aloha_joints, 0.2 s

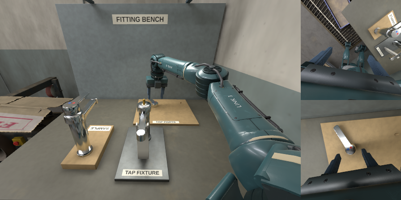R joints 109 40 -113 39 -76 85 25, 616 -464 81, 15 -6 -99, -47 -88 -2, 64. L joints 158 21 -126 77 -31 104 -138, 391 143 336, 0 0 -100, 0 -100 0, 110. Torso joints 260. Base. Head -36 26. Camera 104 -54 370, 73 -53 -43, -59 -81 0
[2.755, 0.375, -2.198, 1.342, -0.548, 1.820, -2.405, 1.00, 1.898, 0.705, -1.973, 0.687, -1.324, 1.492, 0.431, 0.58, 0.260, 0.000, 0.000, 0.000, -0.630, 0.445]

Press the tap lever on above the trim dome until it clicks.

[2.755, 0.374, -2.198, 1.341, -0.548, 1.820, -2.405, 1.00, 1.869, 0.700, -1.967, 0.673, -1.321, 1.469, 0.403, 0.54, 0.260, 0.000, 0.000, 0.000, -0.629, 0.445]
